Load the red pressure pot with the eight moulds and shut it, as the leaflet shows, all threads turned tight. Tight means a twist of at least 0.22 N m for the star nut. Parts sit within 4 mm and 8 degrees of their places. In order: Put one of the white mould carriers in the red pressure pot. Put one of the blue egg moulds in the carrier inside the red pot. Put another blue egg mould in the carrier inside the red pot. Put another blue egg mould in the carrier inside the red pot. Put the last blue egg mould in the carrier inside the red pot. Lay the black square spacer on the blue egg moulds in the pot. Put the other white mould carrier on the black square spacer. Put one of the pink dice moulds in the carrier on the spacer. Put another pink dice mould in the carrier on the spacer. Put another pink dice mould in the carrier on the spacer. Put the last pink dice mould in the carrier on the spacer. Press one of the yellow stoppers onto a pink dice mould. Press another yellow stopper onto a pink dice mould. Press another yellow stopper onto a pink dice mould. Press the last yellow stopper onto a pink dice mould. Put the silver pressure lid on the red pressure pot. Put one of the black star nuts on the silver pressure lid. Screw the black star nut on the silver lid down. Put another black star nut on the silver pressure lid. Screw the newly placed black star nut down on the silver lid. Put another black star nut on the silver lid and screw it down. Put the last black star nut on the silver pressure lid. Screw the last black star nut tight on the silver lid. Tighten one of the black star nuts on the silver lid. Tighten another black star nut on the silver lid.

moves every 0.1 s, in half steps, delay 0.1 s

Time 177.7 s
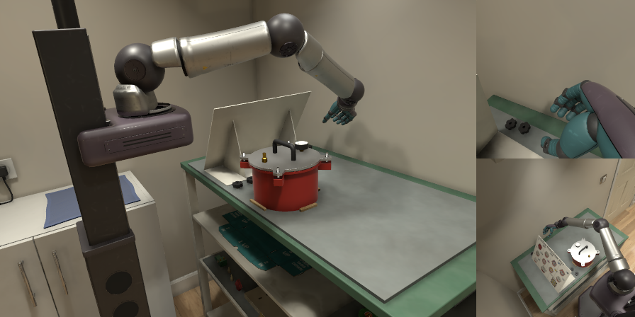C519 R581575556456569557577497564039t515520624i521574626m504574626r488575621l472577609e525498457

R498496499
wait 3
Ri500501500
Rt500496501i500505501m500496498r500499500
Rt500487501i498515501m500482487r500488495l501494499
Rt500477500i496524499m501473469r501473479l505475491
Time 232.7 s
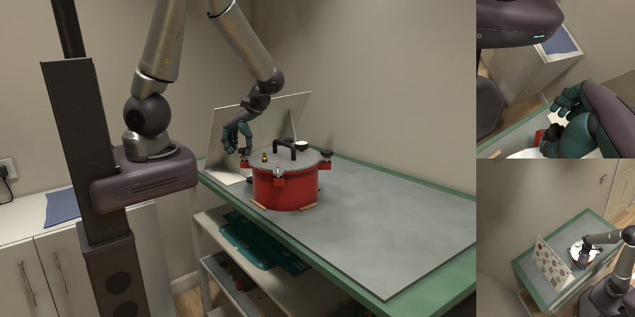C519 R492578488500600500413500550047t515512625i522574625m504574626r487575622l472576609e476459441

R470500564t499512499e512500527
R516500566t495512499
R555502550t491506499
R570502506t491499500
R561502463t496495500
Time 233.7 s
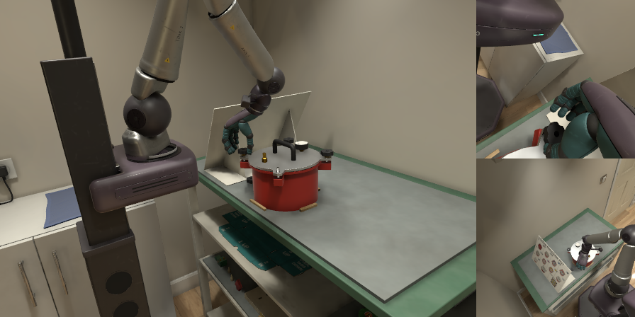C519 R492578489500600500413500550048t510511625i522574625m504574626r487575622l472576609e476459441

R468500563t506509500
R514502566t501512499
R551502549t495510499
R569502508t492504499
R564502466t490496500
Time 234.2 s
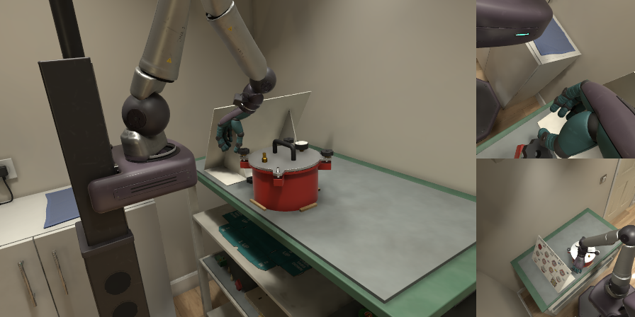C519 R491578498500600500413500550028t520531622i522574625m504574626r487575622l472576609e479460444

R530502436t492489502
R487502426t497486502
R448502449t503488502
R427500486t508494501
R439500532t510502501
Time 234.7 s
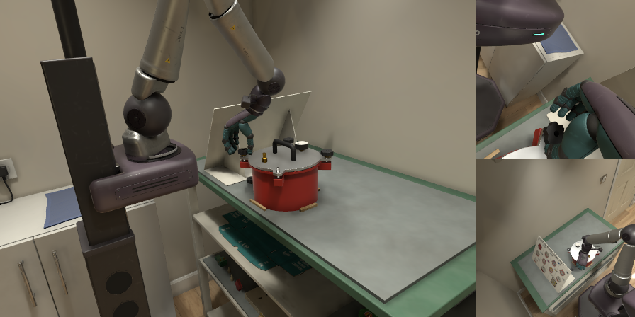C519 R492578489500600500413500550048t508511624i522574625m504574626r487575622l472576609e477459441

R467500563t507509500
R512500565t502513500
R551500551t494514500
R570502511t489507500
R566504467t489498500
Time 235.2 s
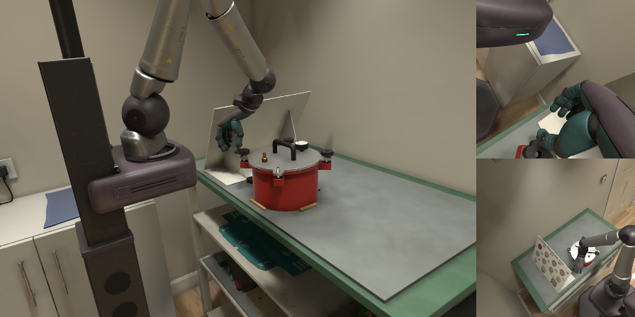C519 R491578498500600500413500550028t520531623i522574625m503574626r487575622l472576609e479460444

R530504436t492491501
R487502426t497488501
R448500449t503489502
R427500486t508495501
R439500532t510503501
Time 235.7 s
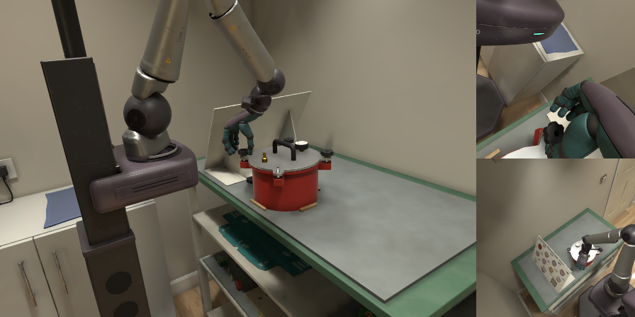C519 R492579488500600500413500550048t507511624i522574625m504574626r487575622l472576609e477459441

R467502563t508510500
R511500567t502514500
R551500551t494514499
R570502511t492506499
R566502467t490498500
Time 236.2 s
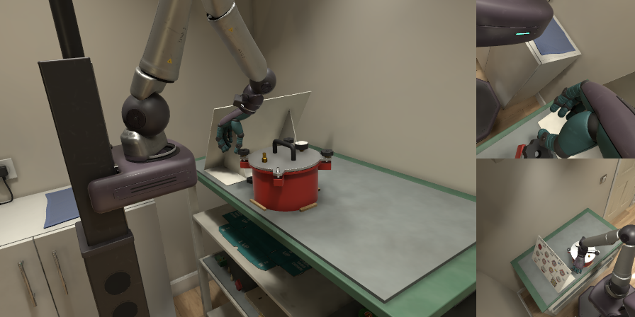C519 R490578498500600500413500550030t522529623i522574625m504574626r487575622l472576609e478459444

R528504436t492492501
R487502424t496488502e466486482
R454502436t503488502
R445500456t509494502
R475500475t510501501
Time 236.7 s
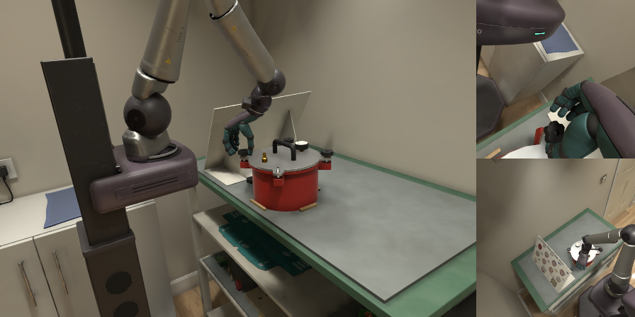C519 R492579488500600500413500550045t507514624i522574625m504574626r487575622l472576609e477459441

R517500487t508504500
R542498506t503504500
R546498521500496500500t500503500
R530498525500468500500
R516498516500444500500
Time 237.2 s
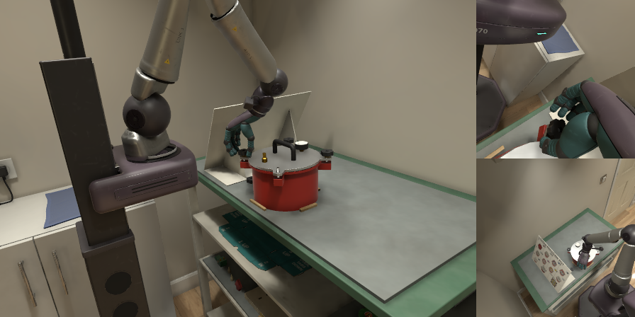C519 R496579488500600500413500549040t516519625i522574625m504574626r487575622l472576609e478460441

R504500506500446500500t499501500
hold
hold
hold
R498498499
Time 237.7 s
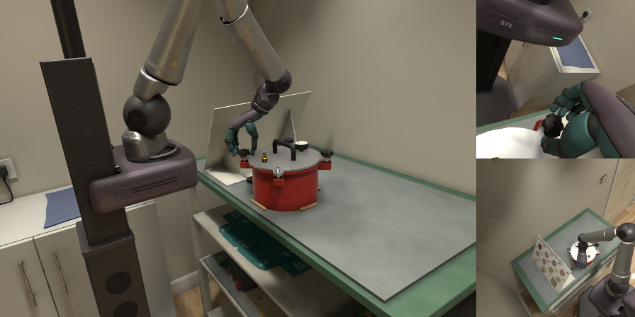C519 R497579489500600500403500524039t515520625i522574625m504574626r487575622l472576609e484463443

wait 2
Re511508480
Re518516464
Re523522451
Rt500504500i499496500m500496500r500496500l500496500e521524448
R498500499500520500500t500505500i499495500m500494500r500495500l500495500
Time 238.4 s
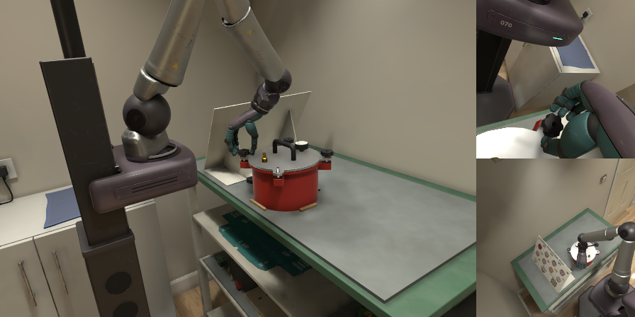C519 R497579489500600500403500524039t515520625i522574625m504574626r487575622l472576609e486464439

R498500499500544500500t500505500i500495500r500495500l500495500e485500461
R496498499500552500500t500500499i500494500m500494500r500495500l501495500
R496498499500542500500t501500500i500495500m500494500r500495500l501495500
R496500499500536500500i500494500m500494500r500495500l500495500
R498500499500540500500t501507499i500497499m501499499r500494500l500494500
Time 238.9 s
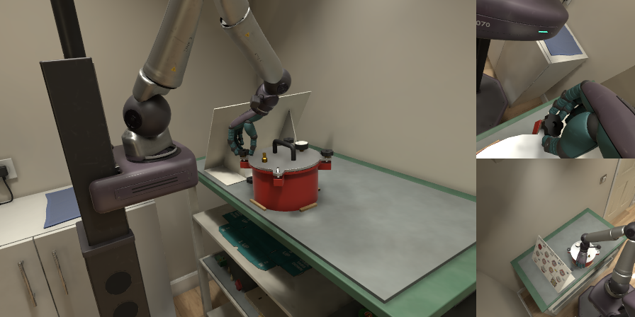C519 R497579489500600500411500545030t514521624i521566626m503566626r487567622l473568609e484465432

R498500499500554500500t502525493i500490496m501496497
R498500499501568498500t504536487i499484494m501493496
R497498501501578498500t504536487i499483494m500492497
R497498503500584500500t505537485i498481493m500490496e437474485
R497498503500586500500t506541482i498478492m501489496
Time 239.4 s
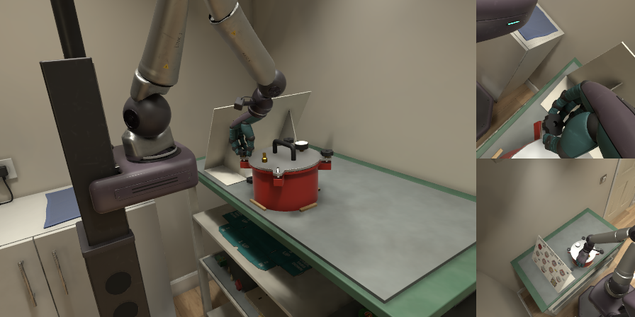C519 R497579489500600500438500579025t514525624i522565625m504565625r487561622l473563609e474461429

R497498503500588500500t506542480i498477491m501489495
R497498503500588500500i499477491
R498498506500588500500
R498498506500586500500
R498498506501586498500
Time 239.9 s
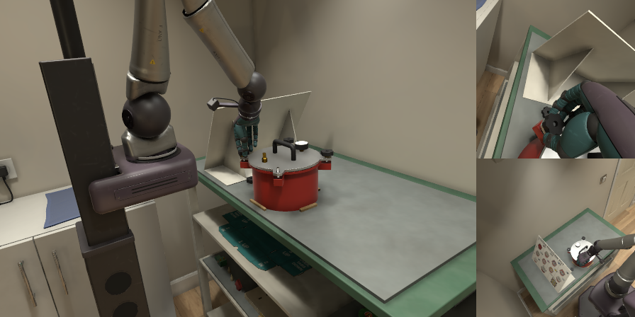C519 R497579489500600500488500599024t514525624i521565625m503565625r487561622l473562609e464457429

R498498506501586498500e446486497
R500498506500586500500
R499500504499586502500e502534399
R499500502499586502500e543570352
R500498500500588500500
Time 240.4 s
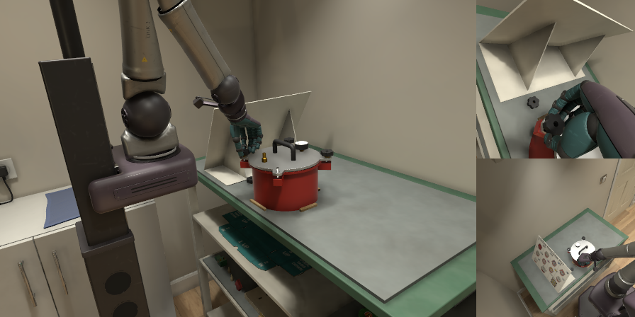C519 R497579490500600500551500586024t512525624i521564625m503565625r487561622l473562609e457458419

R502496501501588498500
R504496501501588498500
R504496501501588498500t509538483m501487495
R504496501499586497500t507531488i498481493m501489496
R504496501499586497500t508534486i498479492m501488496
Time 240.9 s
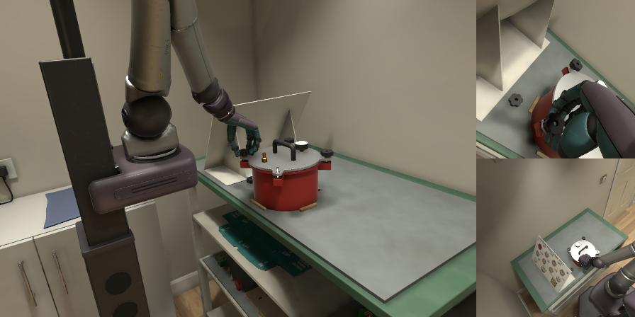C519 R497579490499600500588501548024t512526623i522565625m504566625r487561622l473562609e468465412

R502496501499566497500t508538483i498477491m501487496e525474590
Rt508541481i499476490m501487495
R503496499500518500500t509541481
hold
R503496499
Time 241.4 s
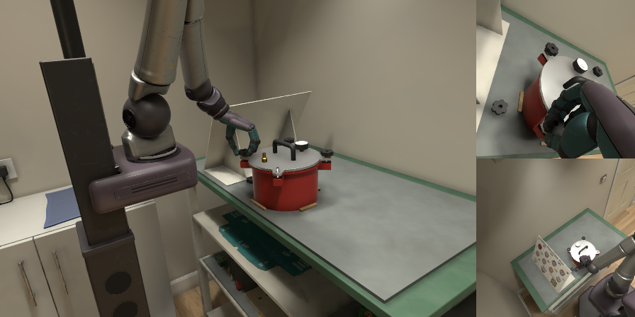C519 R497579490501600500600499510024t512526623i523565625m504566625r487561622l473562609e473461427

hold
Rt506526491i497486495m500492497
R502496501500498500500t501505499i499498499m500498499
Rt500498500i500502500m500502500r500502500l500502500
R500496500t500497500i501503500m500504500r500504500l500504500
Rt501493500i501508500m500508500r500512500l500510500
Rt502490500i499512500m500510500r500514500l500513500
